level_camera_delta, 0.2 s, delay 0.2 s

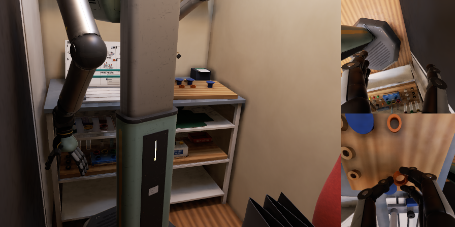R -12 391 1706, 1 100 -1, 34 -1 -94, 28, tips 0 -18 144, 23 11 144, 0 28 148, -23 11 144. L -379 630 984, -2 100 -2, -100 -2 5, 126, tips 0 76 145, 23 -74 147, 0 -74 147, -23 -74 147. Base. Camera 1301, 2 35 94, 100 -6 0

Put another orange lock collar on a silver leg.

R400465440499495500485t500516494i500497499m500476493r500499500 L499500500500500500500 B500500500
